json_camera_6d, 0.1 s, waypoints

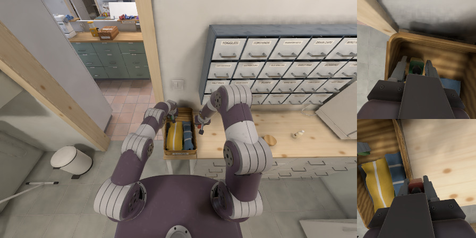R 153 38 851, 1 32 95, 100 1 -1, 36. L -50 -22 1021, 0 32 95, 100 0 0, 50. Base. Head 0 52. Camera 825, 0 -62 -78
{"right": {"position": [0.153, 0.038, 0.851], "rotation": [0.013, -0.948, 0.319, 1.000, 0.009, -0.014], "gripper": 0.036}, "left": {"position": [-0.050, -0.022, 1.021], "rotation": [-0.002, -0.948, 0.318, 1.000, -0.002, 0.000], "gripper": 0.050}, "base": [0.000, 0.000, 0.000], "head": [0.001, 0.899]}

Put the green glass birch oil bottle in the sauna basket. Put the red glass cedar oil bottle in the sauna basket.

{"right": {"position": [0.153, 0.038, 0.851], "rotation": [0.006, -0.948, 0.318, 1.000, 0.003, -0.012], "gripper": 0.032}, "left": {"position": [-0.052, -0.045, 0.979], "rotation": [0.008, -0.946, 0.325, 1.000, 0.007, -0.004], "gripper": 0.050}, "base": [0.000, 0.001, 0.000], "head": [0.000, 0.899]}
